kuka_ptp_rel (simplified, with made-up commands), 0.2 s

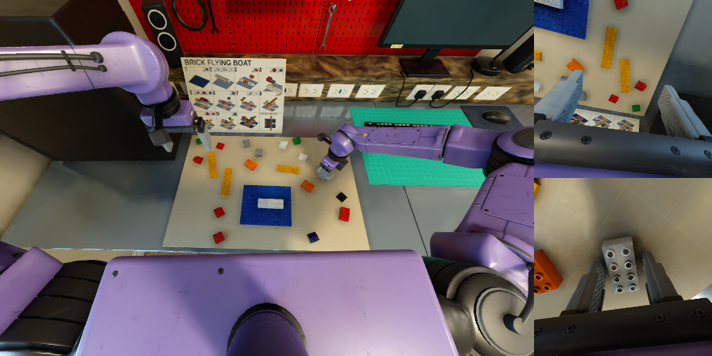R joints 101 51 49 104 71 67 -9, 468 -256 32, -1 0 -100, 67 -75 -1, 47. L joints 154 45 39 121 -28 -87 76, 411 200 300, 0 0 -100, 0 100 0, 94. Torso joints 838. Base. Head -1 63. Camera 113 -2 684, 45 -1 -89, -2 -100 0

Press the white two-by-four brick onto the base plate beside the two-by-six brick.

R: GRIP(7.5)
